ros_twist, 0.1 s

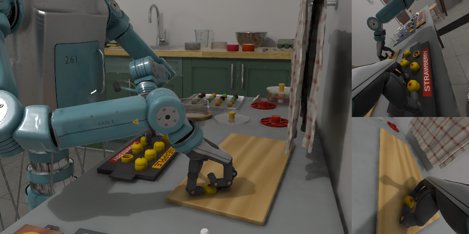R 582 -177 7, 0 0 -100, 76 65 0, 19, tips 17 23 107, 17 69 107, 7 43 74. L 339 25 26, 0 0 -100, -58 82 -1, 24, tips 16 -18 107, 17 -72 108, 7 -43 71. Base. Camera 724 -769 346, -33 90 -27, 94 35 -1

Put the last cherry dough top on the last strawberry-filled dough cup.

right_twist: {linear: {x: 0.000, y: 0.000, z: 0.000}, angular: {x: 0.00, y: 0.00, z: 0.00}}
right_gripper: {position: 0.016}
right_thumb: {thumb_x: 0.002, thumb_y: 0.019, thumb_z: -0.001}
right_index: {index_x: -0.001, index_y: -0.016, index_z: 0.004}
right_middle: {middle_x: 0.000, middle_y: 0.000, middle_z: 0.000}
left_twist: {linear: {x: 0.004, y: 0.004, z: 0.120}, angular: {x: 0.04, y: 0.01, z: 0.18}}
left_gripper: {position: 0.031}
left_thumb: {thumb_x: 0.000, thumb_y: 0.000, thumb_z: 0.000}
left_index: {index_x: 0.000, index_y: 0.000, index_z: 0.000}
left_middle: {middle_x: 0.000, middle_y: 0.000, middle_z: 0.000}
cmd_vel: {linear: {x: 0.000, y: 0.000}, angular: {z: 0.00}}
